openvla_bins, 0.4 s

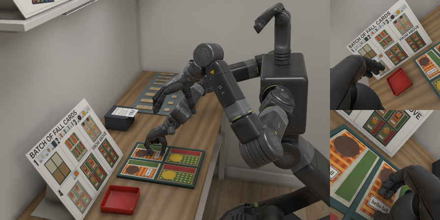R -36 181 1576, 2 88 47, -97 -9 21, 27, tips 15 26 124, 24 67 126, 6 68 125, -10 41 65, -22 40 58. L 34 -4 1198, 3 88 47, 97 9 -24, 96, tips 15 12 123, 21 -106 124, 4 -106 125, -13 -107 122, -28 -104 102. Base. Camera 1725, -3 -88 -47

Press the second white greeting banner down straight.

143 122 122 125 134 117 72 128 128 128 128 128 128 128 128 128 128 127 129 129 127 129 128 128 128 128 128 128 255 128 128 128 128 128 128 128 128 128 128 128 128 128 128 128 128 128 128
